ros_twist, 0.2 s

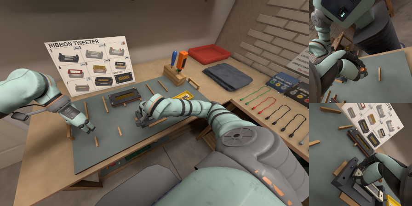R 397 -177 61, 0 -2 -100, 100 -5 0, 19, tips 13 23 104, 17 54 106, 3 55 105. L 404 70 127, 0 0 -100, 79 61 0, 8, tips 13 -29 104, 18 -50 105, 4 -49 105. Base. Camera 133 -43 515, 52 -37 -77, -51 -86 7

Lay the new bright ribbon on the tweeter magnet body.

right_twist: {linear: {x: -0.002, y: -0.004, z: -0.010}, angular: {x: 0.00, y: 0.00, z: 0.00}}
right_gripper: {position: 0.004}
right_thumb: {thumb_x: 0.000, thumb_y: 0.000, thumb_z: 0.000}
right_index: {index_x: 0.000, index_y: 0.000, index_z: 0.000}
right_middle: {middle_x: 0.000, middle_y: 0.000, middle_z: 0.000}
left_twist: {linear: {x: 0.000, y: 0.000, z: 0.000}, angular: {x: 0.00, y: 0.00, z: 0.00}}
left_gripper: {position: 0.000}
left_thumb: {thumb_x: 0.000, thumb_y: 0.000, thumb_z: 0.000}
left_index: {index_x: 0.000, index_y: 0.000, index_z: 0.000}
left_middle: {middle_x: 0.000, middle_y: 0.000, middle_z: 0.000}
cmd_vel: {linear: {x: 0.000, y: 0.000}, angular: {z: 0.00}}
